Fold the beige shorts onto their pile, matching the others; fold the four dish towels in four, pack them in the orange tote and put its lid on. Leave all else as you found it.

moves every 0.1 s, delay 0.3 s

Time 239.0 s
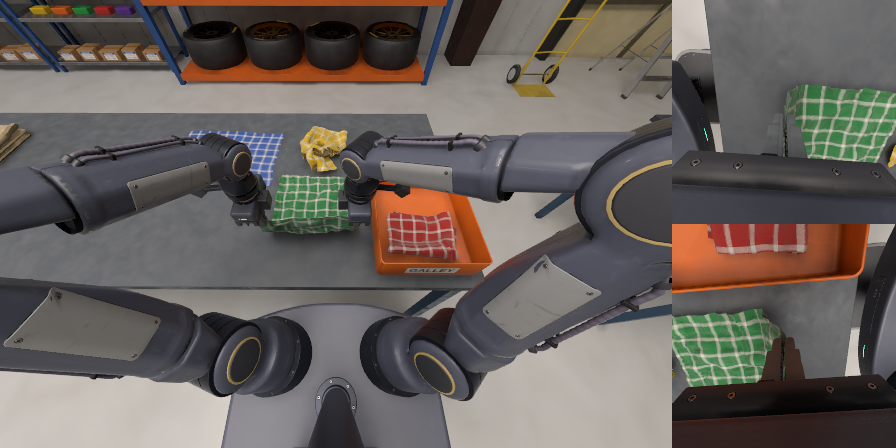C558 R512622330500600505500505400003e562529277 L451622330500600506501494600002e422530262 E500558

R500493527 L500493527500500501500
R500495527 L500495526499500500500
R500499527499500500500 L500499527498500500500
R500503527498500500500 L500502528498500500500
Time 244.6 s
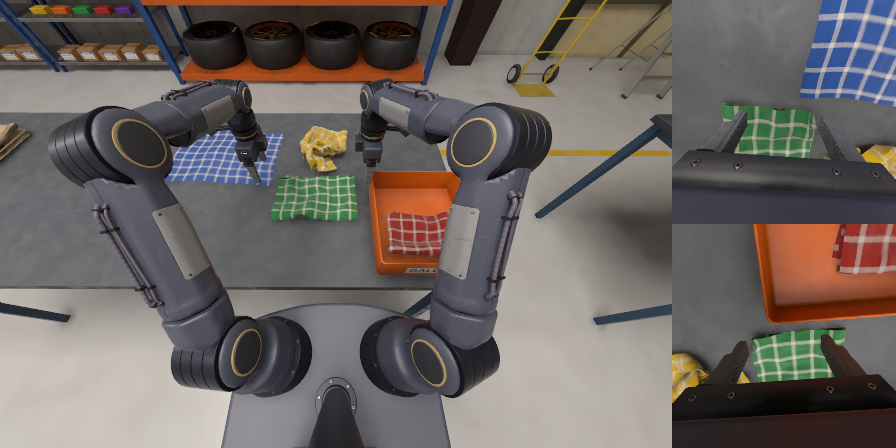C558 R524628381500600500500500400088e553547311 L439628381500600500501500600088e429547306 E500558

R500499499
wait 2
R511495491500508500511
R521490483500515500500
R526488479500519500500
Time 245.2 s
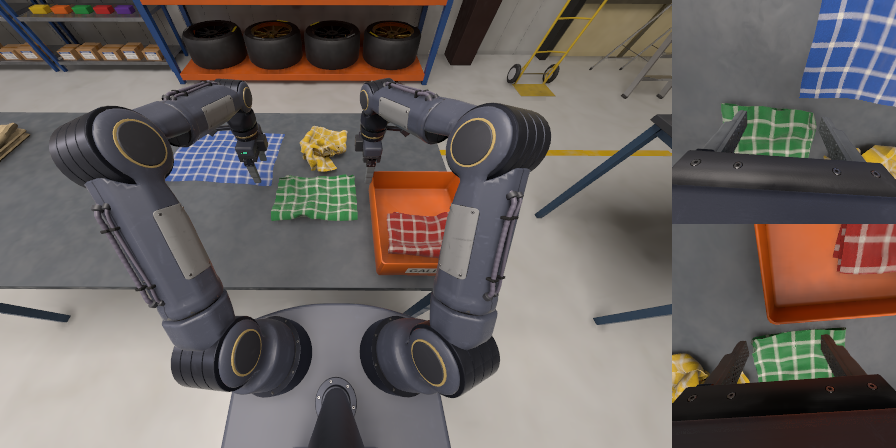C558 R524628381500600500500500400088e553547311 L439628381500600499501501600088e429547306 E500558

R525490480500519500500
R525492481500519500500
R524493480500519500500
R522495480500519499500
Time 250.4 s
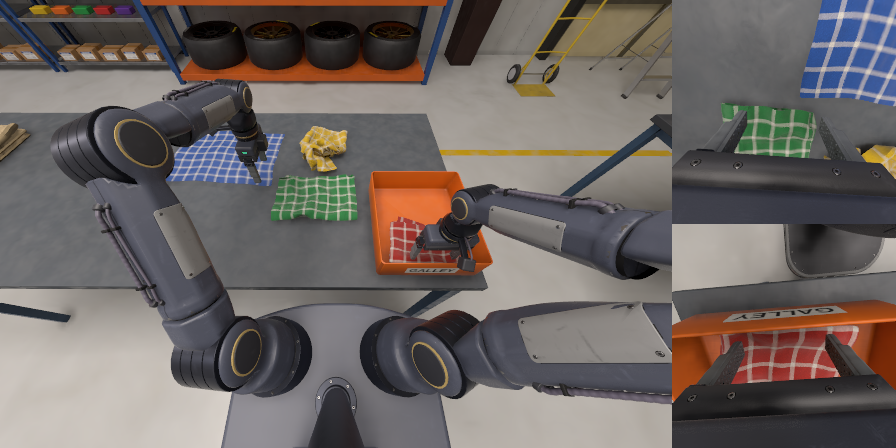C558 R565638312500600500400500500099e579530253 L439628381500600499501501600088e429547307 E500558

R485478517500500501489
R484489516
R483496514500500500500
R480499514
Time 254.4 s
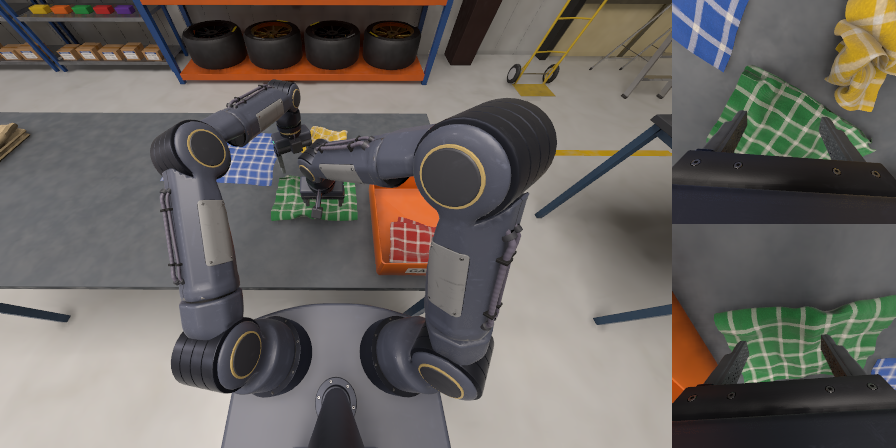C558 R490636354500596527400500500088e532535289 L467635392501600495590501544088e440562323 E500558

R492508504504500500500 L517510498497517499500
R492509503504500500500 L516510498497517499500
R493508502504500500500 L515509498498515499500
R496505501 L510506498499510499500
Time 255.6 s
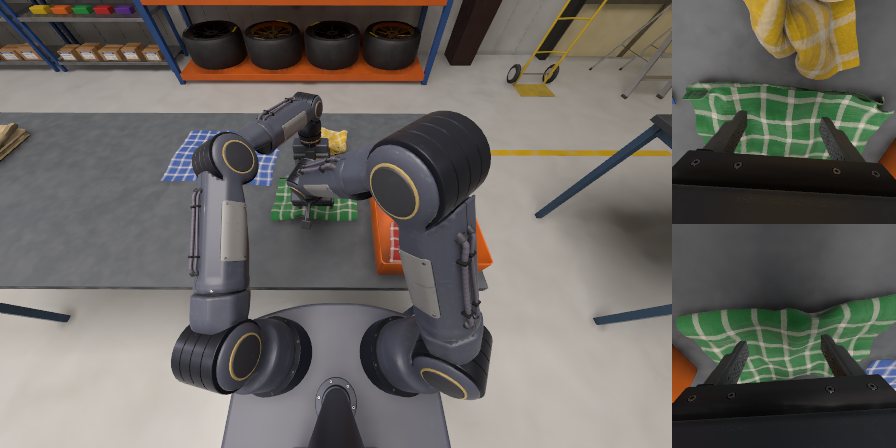C558 R483645358500593537400500500088e522538290 L480646392500599487600500500088e447572329 E500558

R500509499 L501509499
R500507499 L501507499
R501506499 L500506499
R501504500 L500505499
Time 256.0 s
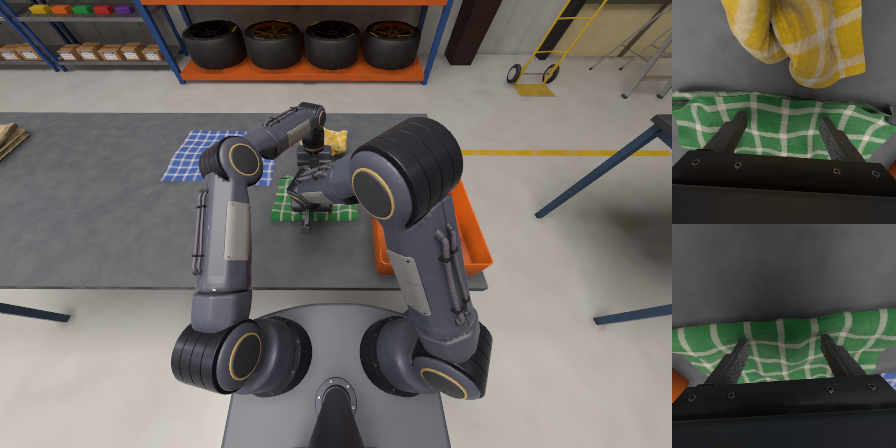C558 R482651357500593537400500500088e517541292 L482652392500599486600500500088e449575331 E500558

R500503500
R500501499
L500502499
hold
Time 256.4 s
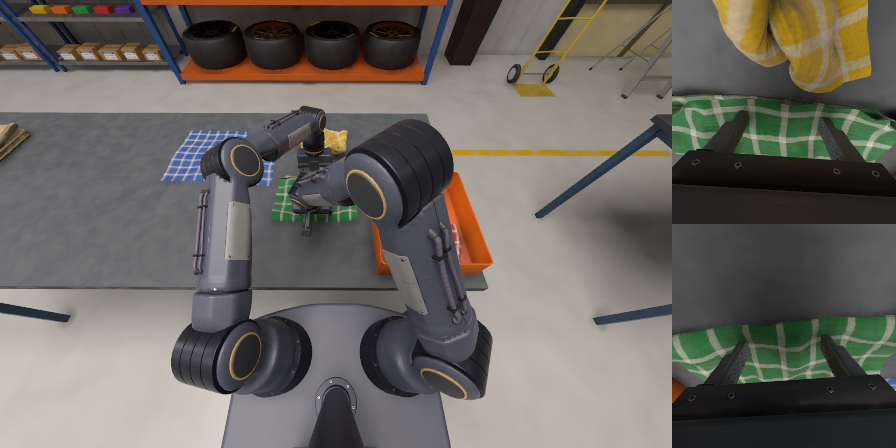C558 R482654358500593537400500501088e516543293 L482654392500599487600500500088e449576331 E500558

hold
R500501499500500500494 L500501499499500500494
hold
R500501499500500500493
R500501499500500500504
hold
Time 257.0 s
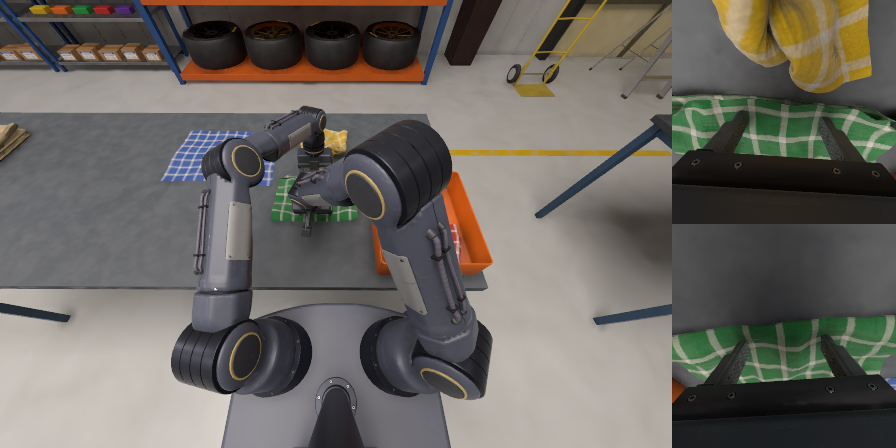C558 R482654358500593537400500500088e515543293 L482654392500599486600500500088e449577332 E500558

hold
R501501499500500500496 L501501499500500500494
hold
R500501499500500500495
hold
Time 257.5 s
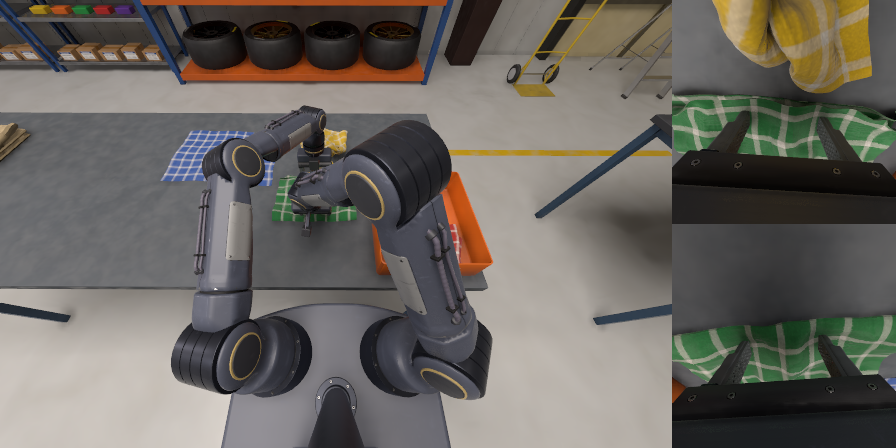C558 R482654358500593537400500501082e515543293 L482654392500599486600500500077e449577332 E500558

hold
hold
R501501499500500500494 L500501499500500500495
hold
hold
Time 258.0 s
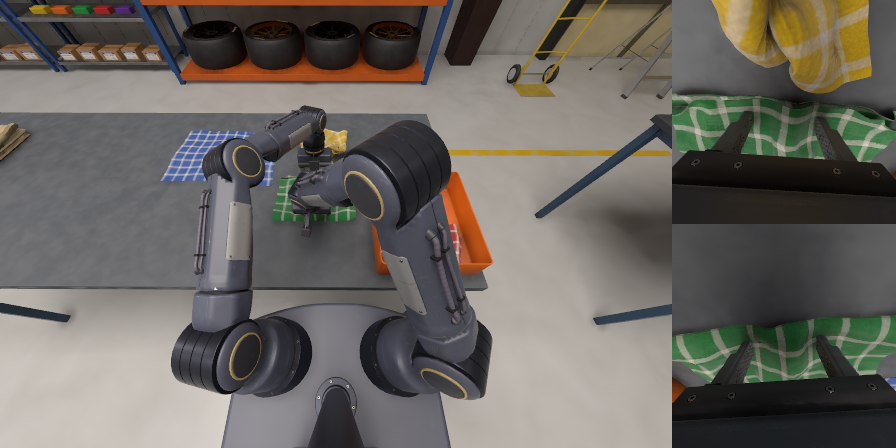C558 R482654358500593537400500501077e515543293 L482654392500599486600500500076e449577332 E500558

hold
hold
hold
R500501499500500500495 L501501499500500500495
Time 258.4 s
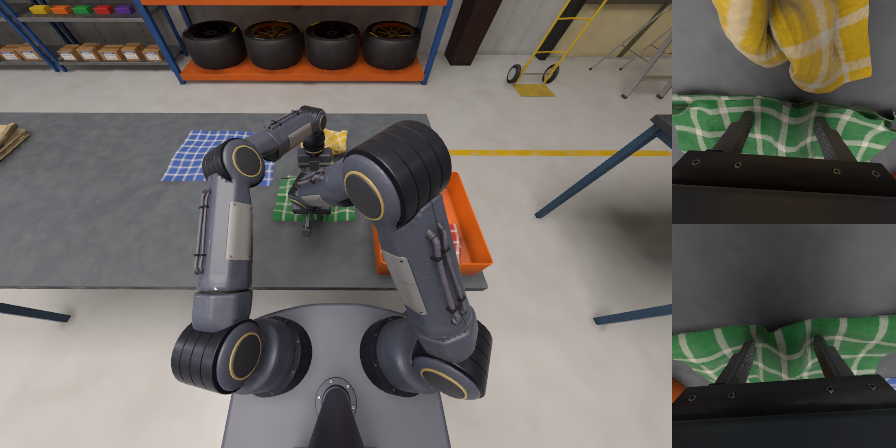C558 R482654358500593538400500501071e515543293 L482654392500599486600500500071e449577332 E500558

hold
hold
hold
hold
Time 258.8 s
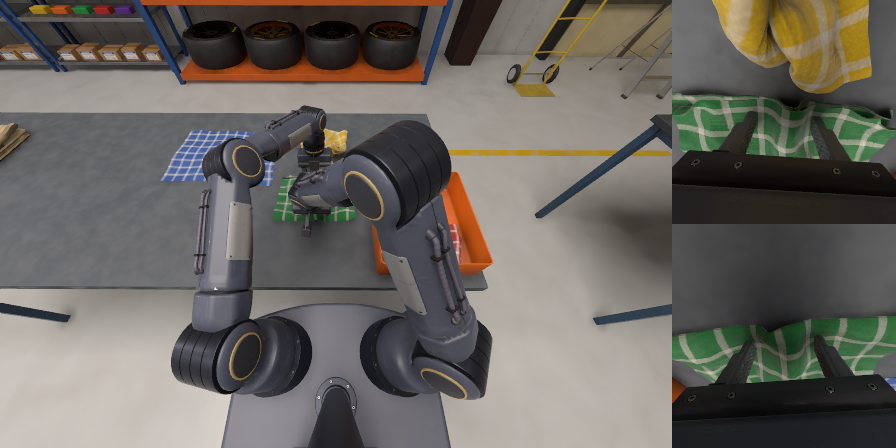C558 R482654358500593538400500501071e515543293 L482654392500599486600500500066e449577332 E500558

hold
R501501499500500500495 L500501498500500500494
hold
hold
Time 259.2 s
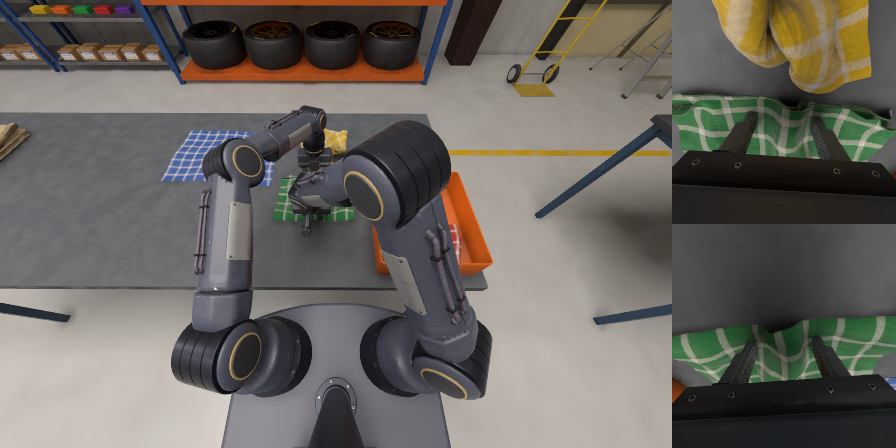C558 R482654358500593538400500501066e515543293 L482654392500599486600500500066e449577332 E500558

hold
hold
hold
R501501499500500500494 L501501499500500500495
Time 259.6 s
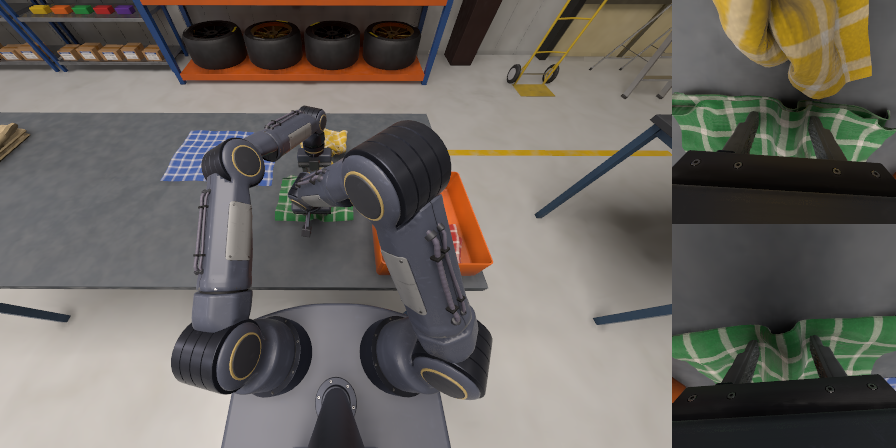C558 R482654358500593538400500500061e515543293 L482654392500599486600500500061e449577332 E500558

hold
hold
hold
hold
hold
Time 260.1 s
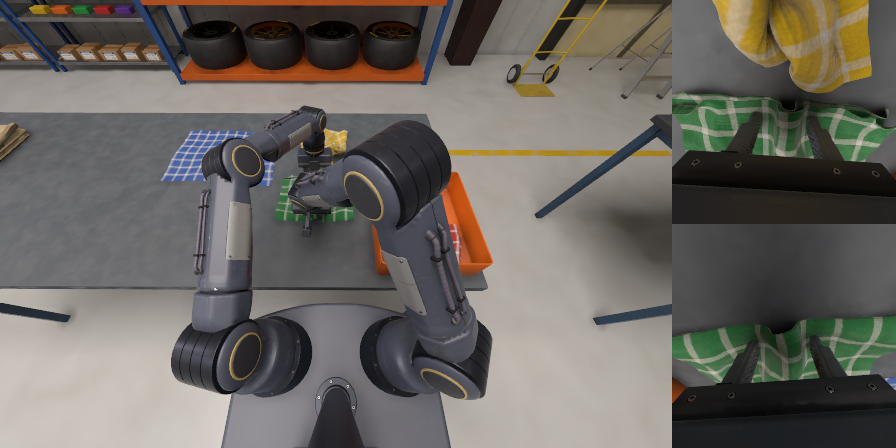C558 R482654358500593538400500500061e515543293 L482654392500599486600500500056e449577332 E500558

R500501499499500500495 L500501499500500500494
hold
hold
hold
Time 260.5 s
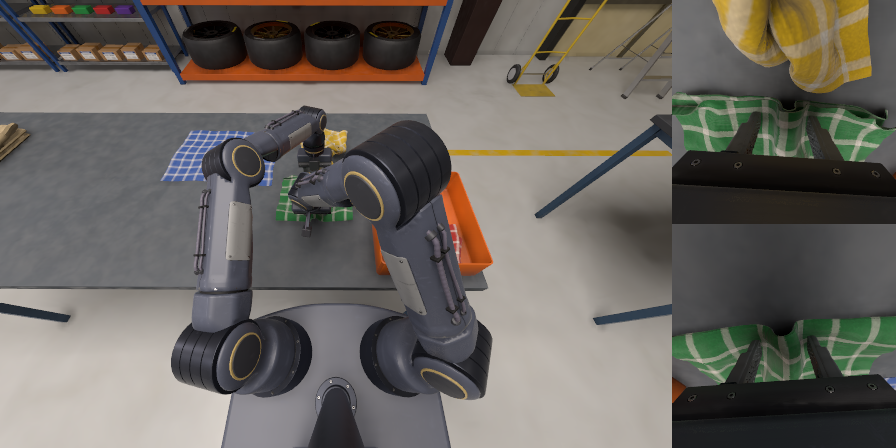C558 R482654358500593538400500500055e515543293 L482654392500599486600500500056e449577332 E500558

hold
hold
R500501498500500500494 L501501499500500500495
hold
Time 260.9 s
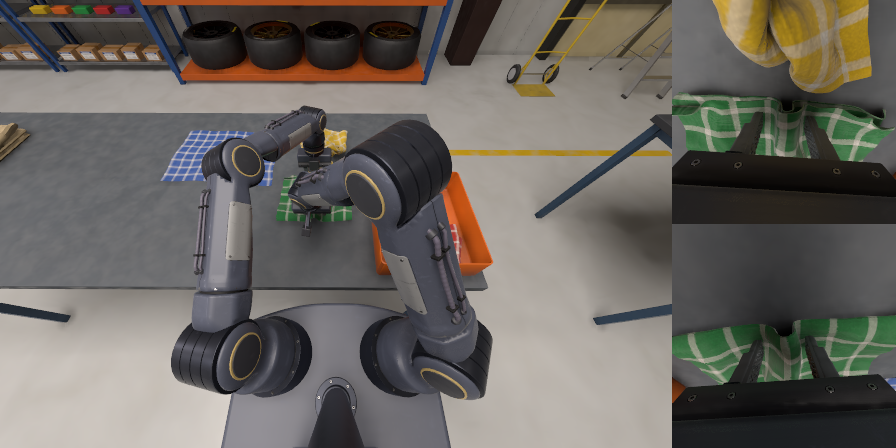C558 R482654358500593537400500500050e515543293 L482654392500599486600500500050e449577332 E500558

hold
R501501499
hold
hold
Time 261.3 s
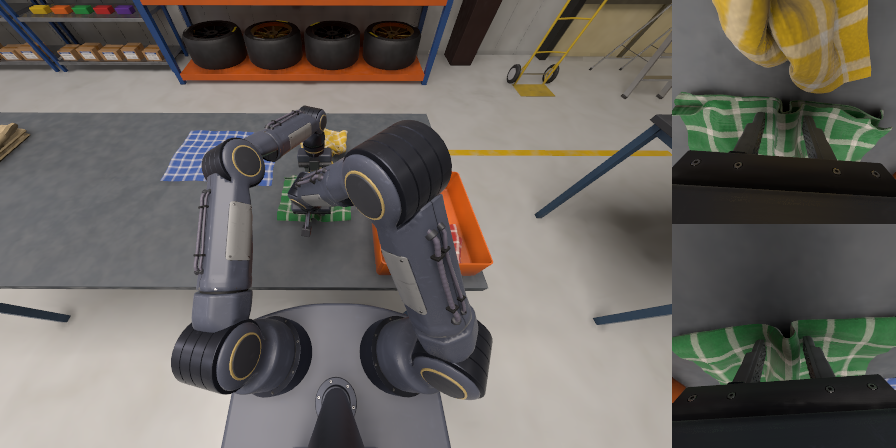C558 R482654358500593537400500501045e515543293 L482654392500599486600500500045e449577332 E500558

R500501499500500500495 L500501499500500500494
hold
hold
hold
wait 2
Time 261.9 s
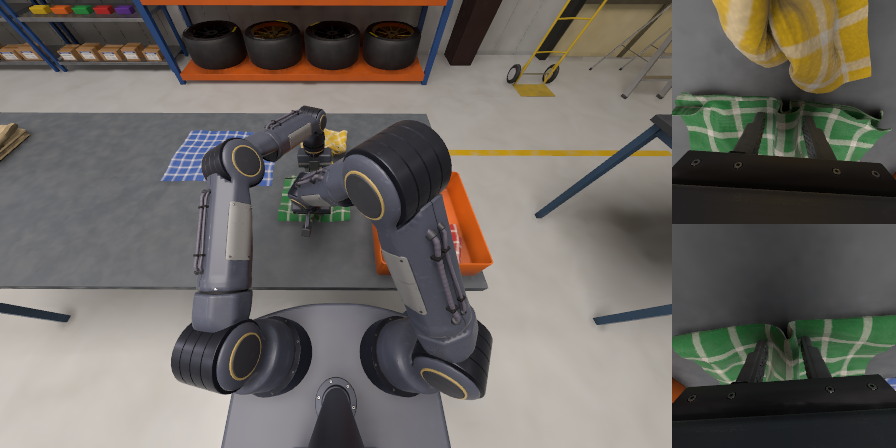C558 R482654358500593537400500501040e515543293 L482654392500599486600500500045e449577332 E500558

R501501499500500500495 L500501498500500500495
hold
hold
hold
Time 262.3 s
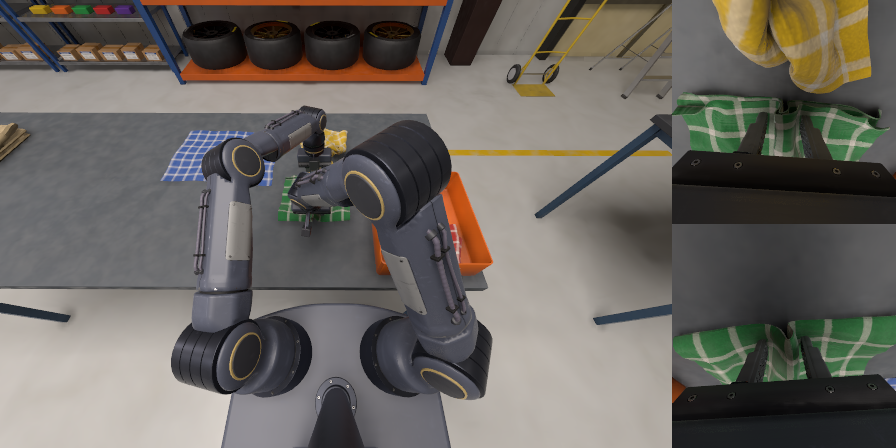C558 R482654358500593537400500501040e515543293 L482654392500599487600500500039e449577332 E500558

hold
hold
R500501499500500500494 L501501499499500500495
hold
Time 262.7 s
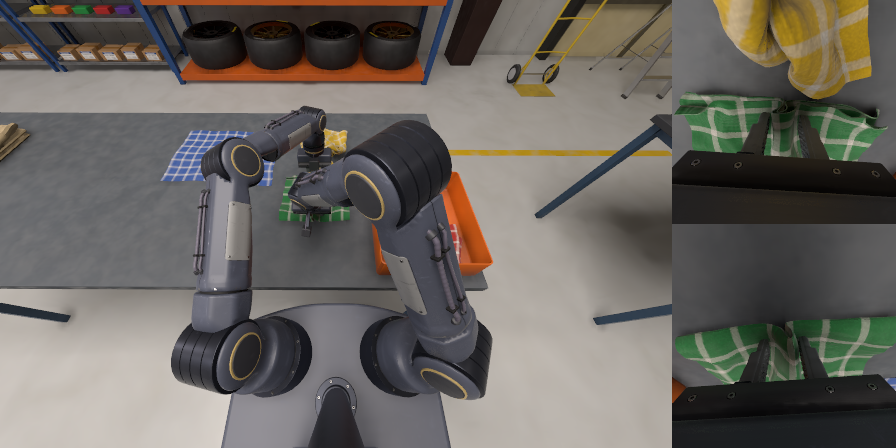C558 R482654358500593537400500501035e515543293 L482654392500599487600500500034e449576331 E500558

hold
hold
hold
hold
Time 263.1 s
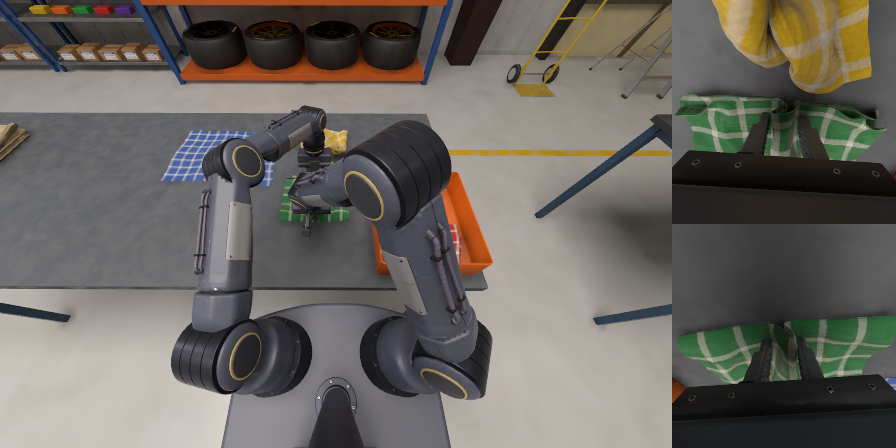C558 R482654358500593537400500501029e515543293 L482654392500599486600500500034e449577332 E500558

R500501499500500500495 L500501499500501500494
hold
L500501498500500500500
hold
hold
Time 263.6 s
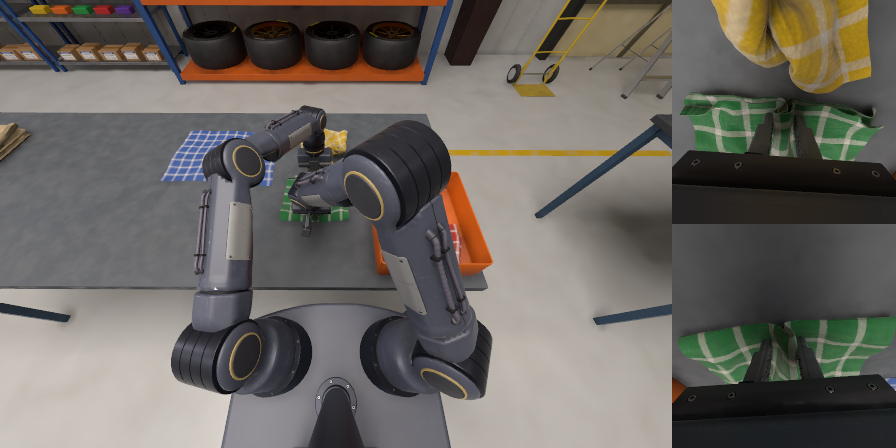C558 R482654358500593538400500501029e515543293 L482654392500599486600500500024e449577332 E500558

hold
hold
hold
R501501499500500500494 L500501499500500500495
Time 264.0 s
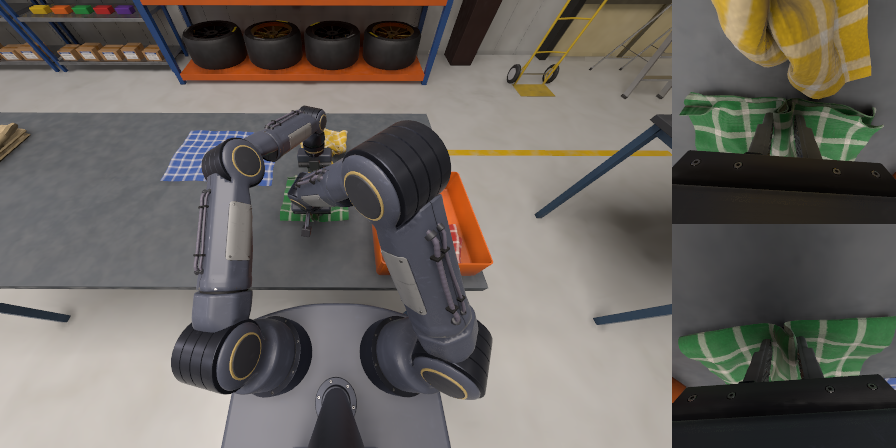C558 R482654358500593538400500501029e515543293 L482654392500599486600500500024e449577332 E500558

hold
hold
hold
hold
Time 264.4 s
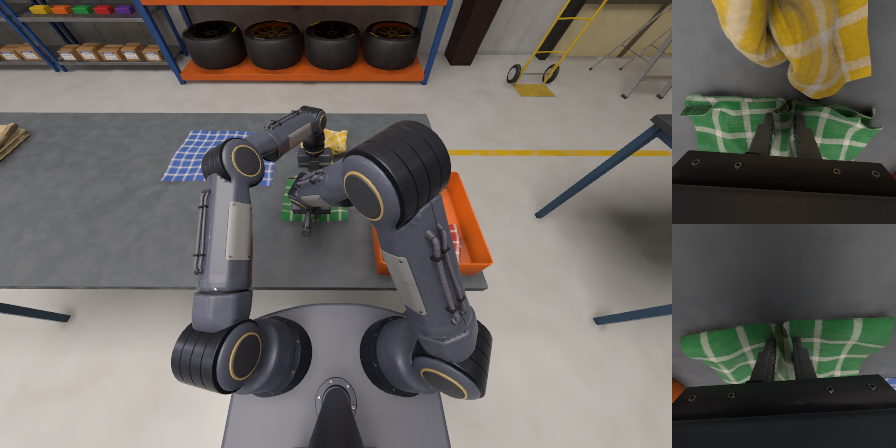C558 R482654358500593538400500501019e515543293 L482654392500599486600500500024e449577332 E500558

hold
R500501499500500500495 L501501499500500500494
hold
hold
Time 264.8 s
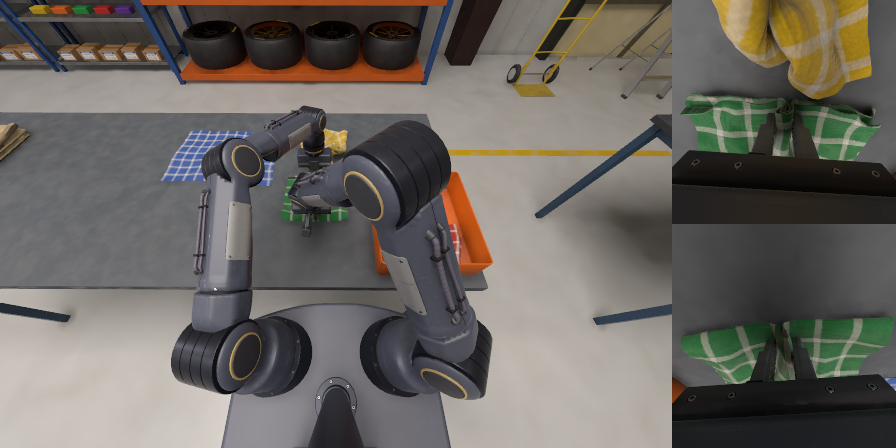C558 R482654358500593538400500501019e515543293 L482654392500599486600500500019e449577332 E500558

hold
hold
hold
R500501499499500501493 L500501499500500500493
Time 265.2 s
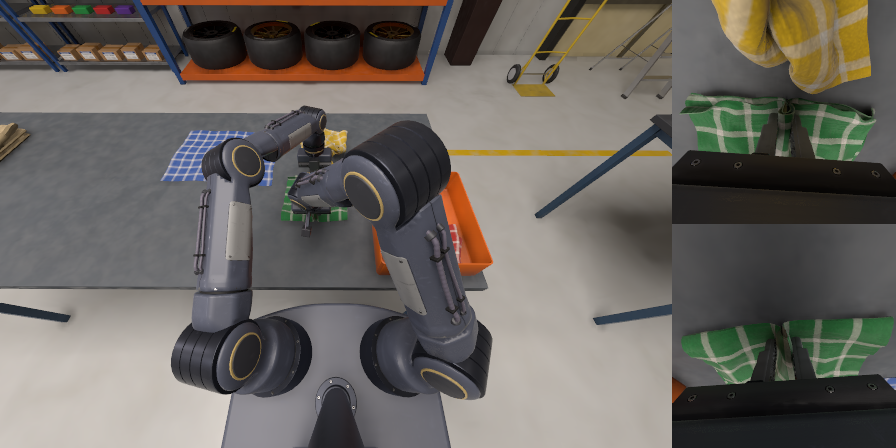C558 R482654358500593538400500501015e515543293 L482654392500599486600500500014e449577332 E500558

R500501499499500501493 L500501499500500500493
R501501499500500500495 L500501499500500500493
hold
L500501498500500500494
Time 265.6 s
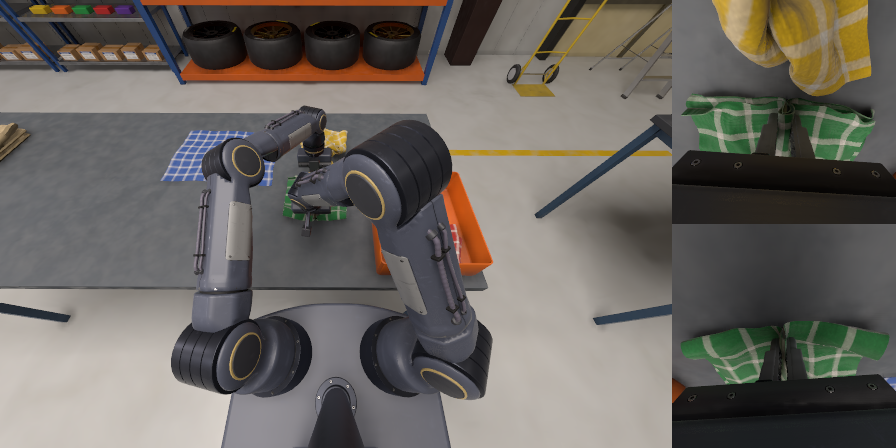C558 R482654358500593537400499501006e515543293 L482654392500599486600500500014e449577332 E500558

L500501498500500500494
L500501499500500500494
hold
hold
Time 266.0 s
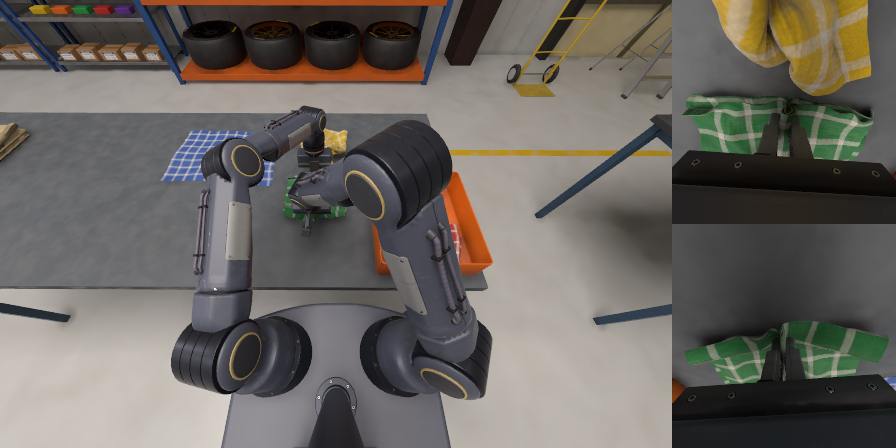C558 R482654358500593538400500501004e515543293 L482654392500599487600500500011e449577332 E500558

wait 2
R501497498 L501497498
R501492498 L501492498
R500488498 L501487499
R500485498 L500484499
R501484498 L500483499499501501500
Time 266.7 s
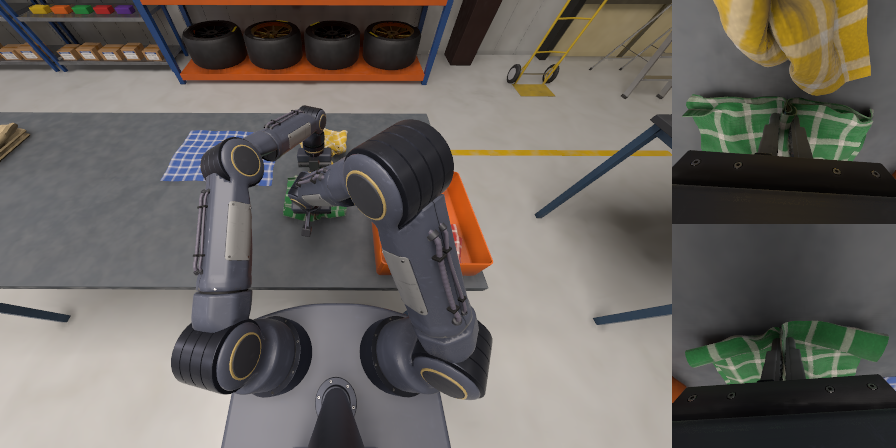C558 R482653357500593537400500501004e516543292 L482654392500599486600500500011e449576331 E500558

R501483498500499500500 L500482499499500501500
R501482497499497499500 L501481499500497500500
R501480497499494499500 L499479498500494500500
R502477496499493500500 L497476497500493500500
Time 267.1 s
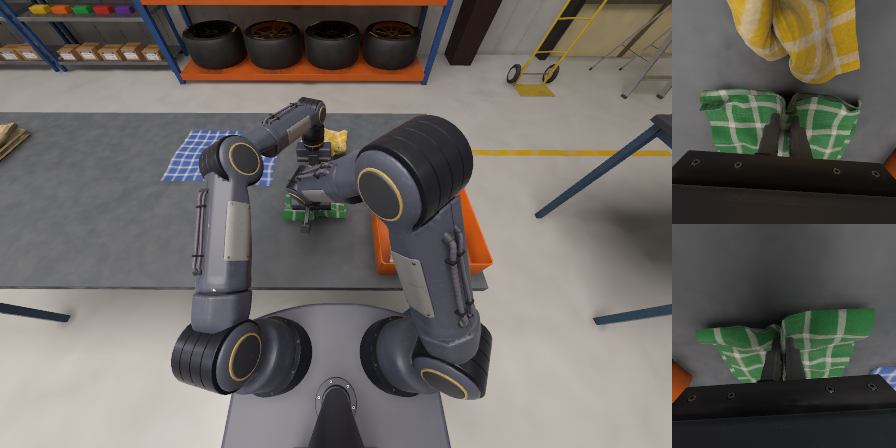C558 R482647357500593537400500500004e519540290 L482647392500599486600500499011e449574330 E500558

R504475495499493500500 L496475496500493500500
R505474494499493500500 L495473495500493500500
R505473494499493500500 L495473495500493500500
R506473495499493500500 L495473495500493500490
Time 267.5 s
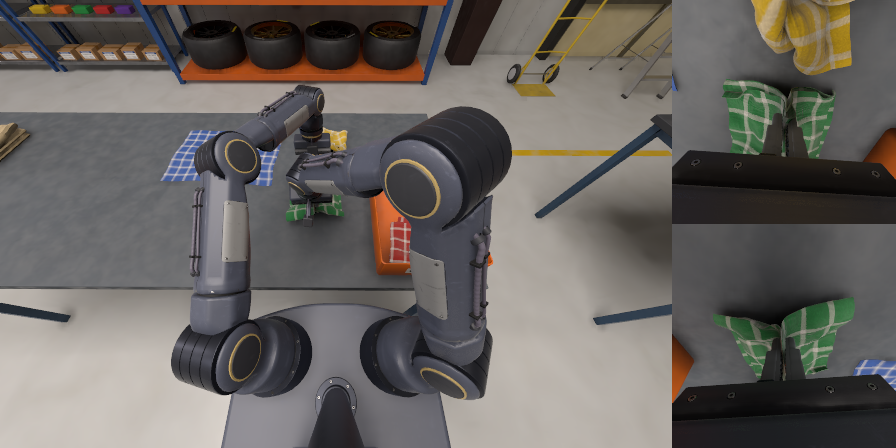C558 R483639356497593536400500492004e525537289 L481639391501599486600500508004e449571329 E500558

R506474495499492500500 L495474494500493500500
R506476496499492500500 L495476493500493500500
R507477497499492499500 L495477493500492500500
R508480498498490499500 L497480493500489500500
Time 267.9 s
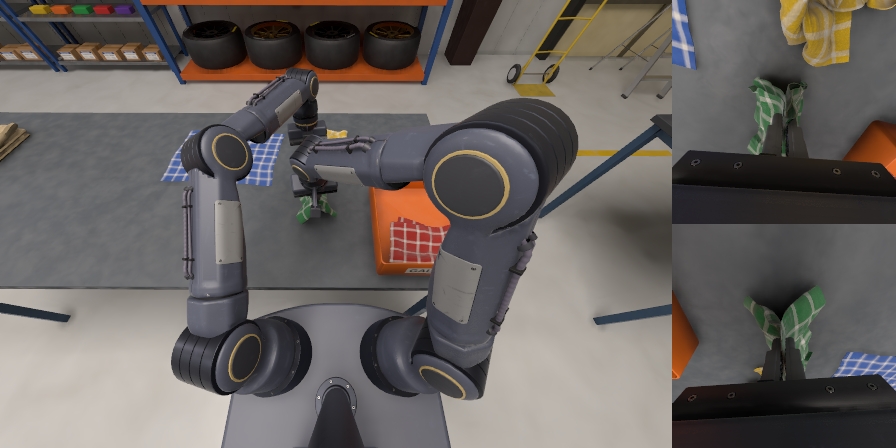C558 R485628354494594534402500482004e534533286 L479628390502599486598500517004e447566326 E500558

R509481498498486499500 L497480492500485500500
R511482498497484498500 L498482490500484500500
R513482498497484498500 L497482489500484500500
R515483499497484498500 L497483488500484500500
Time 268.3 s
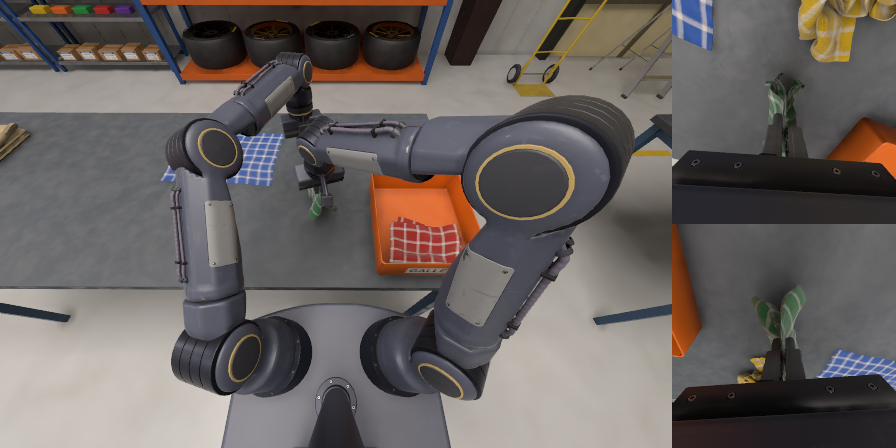C558 R488619354490595531405500469004e542531284 L477619387505599487595500531004e445561323 E500558

R516484499498484498500 L497483487499484500500
R517484499498483498500 L498484486499484500500
R517485499497484498500 L498485486500484500500
R516487499497484498500 L499487485500484500500
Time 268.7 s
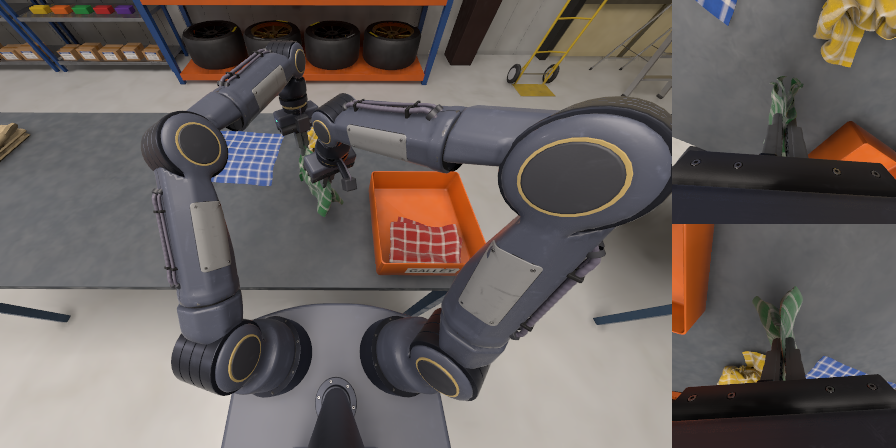C558 R493612353486596525415501448003e550530284 L476612383507599488585500552004e442555318 E500558

R516488499497484498500 L498487485500483500500
R515489499498483498500 L499489486500483500500
R513491499498484498500 L500491487500484500500
R512492500498485498500 L500492487500485500500
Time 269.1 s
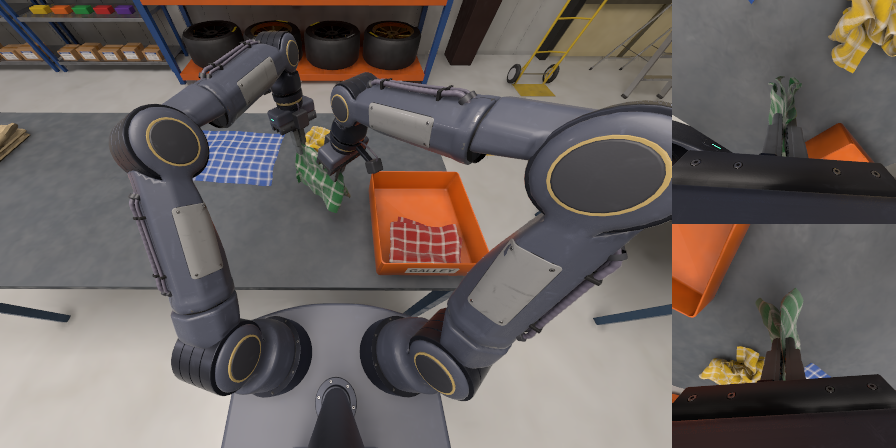C558 R500606353484597517429501429003e556531283 L475606377510599490571500570004e439549312 E500558

R511493500499486498500 L501492487500486500500
R510494500499486498500 L501493487500486500500
R510494501499485498500 L502494487500486500500
R510495503499485499500 L502494487500486500500
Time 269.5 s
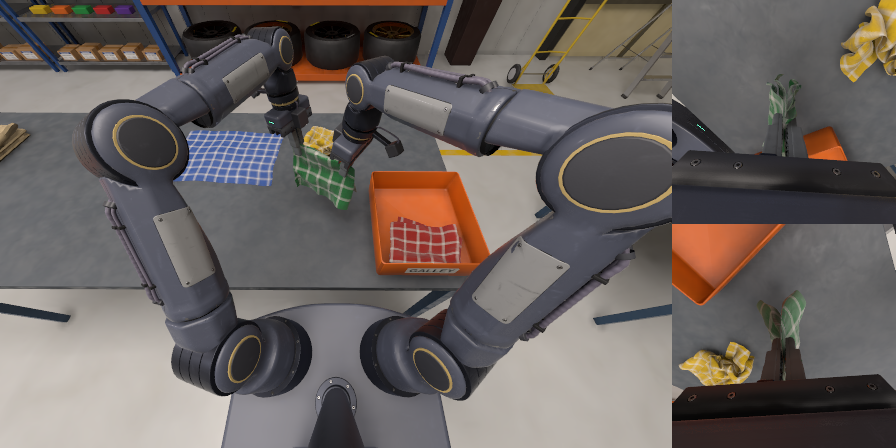C558 R505602353483598511447500415003e560531284 L475603372512599492553500585004e437544305 E500558

R510495503500486499500 L503494487500486500500
R510495503500486498500 L503494486500485500500
R509495504500486498500 L504495486500485500500
R508496505500486498500 L504496486499486500500
